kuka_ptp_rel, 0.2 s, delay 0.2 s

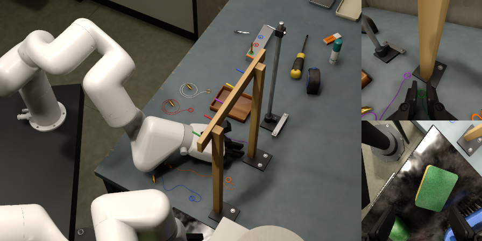R joints 31 -15 -22 132 -4 60 -83, 461 -267 970, 4 5 -100, 100 9 4, 89. L joints 40 42 -2 115 49 -43 -18, 656 75 845, 88 -2 -48, -3 -100 0, 16. Camera 535 -699 2092, -2 58 -81, 100 -6 -6

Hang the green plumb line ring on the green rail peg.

L: PTP_REL {A1 0.43, A2 -1.40, A3 -0.26, A4 0.49, A5 1.00, A6 0.61, A7 -1.05}
L: GRIP(11.4)
